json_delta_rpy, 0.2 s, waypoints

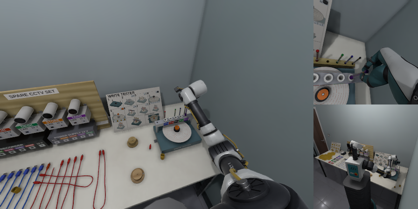R 514 -505 249, 1 -1 -100, 80 -61 1, 0, tips 15 36 124, 17 56 125, 6 45 63, -10 43 56, -22 42 50. Base. Camera 71 -45 736, 70 -35 -62, -45 -89 0

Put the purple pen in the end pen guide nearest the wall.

{"arm": {"position": {"x": 0.0, "y": -0.3, "z": -5.2}, "rotation": {"roll": -0.3, "pitch": -0.1, "yaw": -15.3}, "grip": 0.01, "thumb": {"thumb_x": 1.5, "thumb_y": 10.1, "thumb_z": -3.0}, "index": {"index_x": 1.2, "index_y": -9.1, "index_z": -3.4}, "middle": {"middle_x": 0.0, "middle_y": -0.6, "middle_z": 0.5}, "ring": {"ring_x": -0.1, "ring_y": 0.2, "ring_z": -0.1}, "little": {"little_x": 0.9, "little_y": -1.3, "little_z": 1.1}}, "base": {"forward": 0.4, "left": 0.4, "turn_left": -0.1}}
